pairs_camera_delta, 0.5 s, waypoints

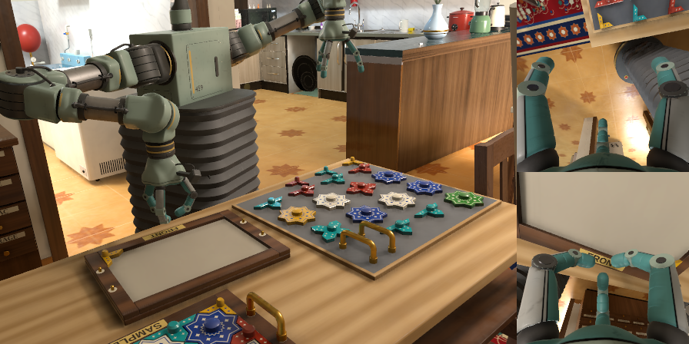R -200 104 1036, 5 94 34, -89 20 -41, 26, tips 0 -21 132, 19 11 133, -18 10 132. L 239 -321 1446, 5 94 35, -53 32 -79, 142, tips 0 82 147, 71 -41 147, -71 -41 147. Base. Camera 507, -6 -94 -34

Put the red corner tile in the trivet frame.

R: position x=+159 y=-57 z=+129 rotation rx=+1.5 ry=+21.7 rz=+7.6 grip=+1 thumb thumb_x=+0 thumb_y=+0 thumb_z=+0 index index_x=+0 index_y=+0 index_z=+0 middle middle_x=+0 middle_y=+0 middle_z=+0 | L: position x=+0 y=+0 z=+0 rotation rx=-0.1 ry=+0.0 rz=+0.0 | base forward=+0 left=+0 turn_left=+0.0
